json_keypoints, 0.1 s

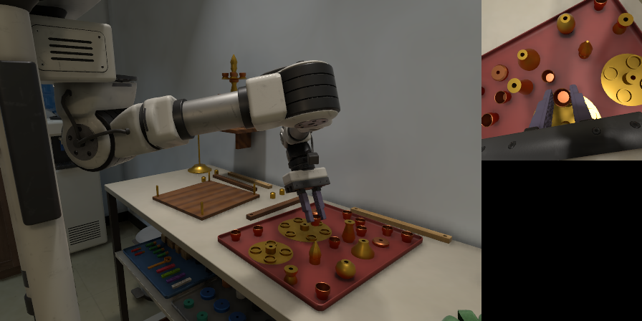R 691 -143 73, -15 -48 -86, -95 30 0, 27. Base. Camera 81 -573 387, 63 75 -22, 77 -64 -1
{"arm": {"points": [708.2, -85.5, 176.6, 712.8, -150.2, 73.0, 668.3, -136.4, 72.9]}, "base": [0.0, 0.0, 0.000]}

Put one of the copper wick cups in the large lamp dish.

{"arm": {"points": [711.1, -57.2, 169.7, 712.5, -119.7, 65.8, 678.8, -110.4, 65.6]}, "base": [-0.1, 0.0, 0.000]}
